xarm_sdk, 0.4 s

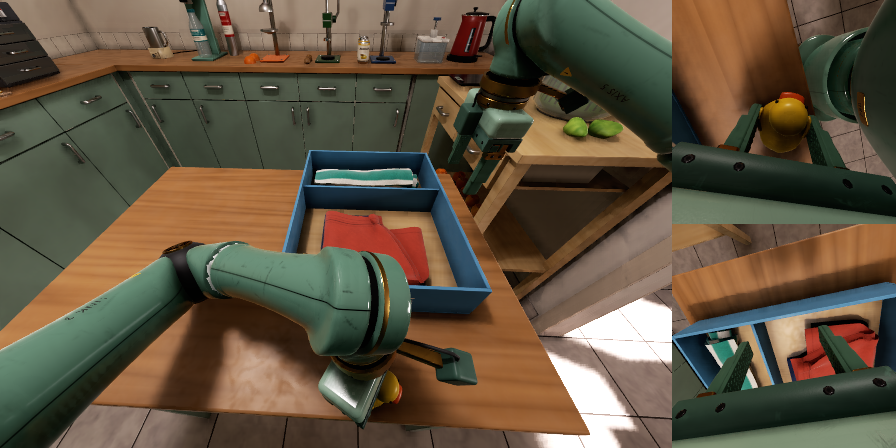R 600 -211 166, 6 1 -100, -100 -2 -6, 80. L 294 -44 21, -10 -19 -98, -87 49 -1, 54. Base. Head 3 46. Camera 232 4 394, 70 4 -72, 5 -100 0
right.set_servo_cartesian([600.2, -210.5, 166.2, -176.3, 0.2, -89.0])
right.set_gripper_position(621)
left.set_servo_cartesian([293.6, -43.9, 21.1, -179.6, -12.4, -119.5])
left.set_gripper_position(414)
base.move(0.0, 0.0, 0.0)
head.move(3.0, 45.7)

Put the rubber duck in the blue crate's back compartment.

right.set_servo_cartesian([600.4, -210.4, 166.1, -176.3, 0.3, -89.0])
left.set_servo_cartesian([295.7, -43.2, 26.2, -179.6, -12.4, -119.5])
left.set_gripper_position(376)
base.move(-0.1, -0.1, 0.0)
